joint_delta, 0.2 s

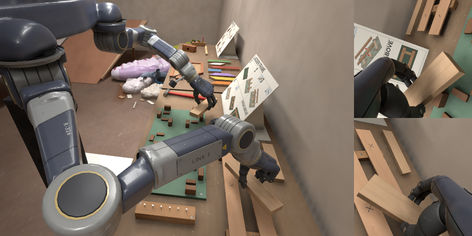R joints 44 75 -89 82 66 -52 9, 597 -167 105, 4 -6 -100, 85 52 0, 40, tips 15 19 124, 24 73 125, 6 73 125, -10 43 55, -22 42 50. L joints 73 80 -105 117 40 -53 24, 466 263 104, 17 30 -94, -87 49 0, 39, tips 15 -19 124, 24 -73 126, 6 -74 125, -10 -42 56, -22 -41 51. Torso joints 551. Base. Camera 408 -583 573, -7 83 -55, 99 10 3

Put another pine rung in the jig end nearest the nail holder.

R542491488567544502412485t501512498i499494499m500494498r500500500l500500500 L549540471517568596390485t501488498i499507499m500506498r500500500l501501501 B500500500
